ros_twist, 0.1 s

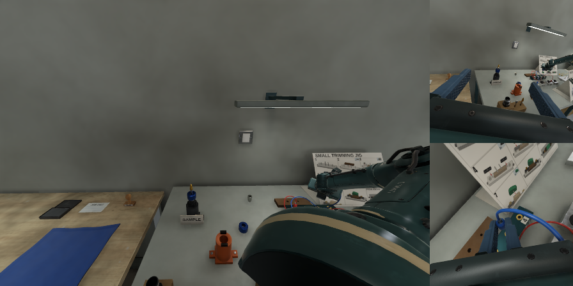R 51 -856 145, -2 -76 -65, -100 7 -5, 15. L 383 111 400, 28 -96 -7, -96 -28 -3, 110. Base. Head -51 18. Camera 88 -73 593, 60 -74 -32, -78 -63 0

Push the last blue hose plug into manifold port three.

right_twist: {linear: {x: -0.010, y: -0.021, z: -0.124}, angular: {x: 0.01, y: 0.10, z: 0.10}}
right_gripper: {position: 0.000}
left_twist: {linear: {x: 0.000, y: 0.000, z: 0.000}, angular: {x: 0.00, y: 0.00, z: 0.00}}
left_gripper: {position: 0.110}
cmd_vel: {linear: {x: 0.000, y: 0.000}, angular: {z: 0.00}}
head: {pan: 0.00, tilt: 0.00}
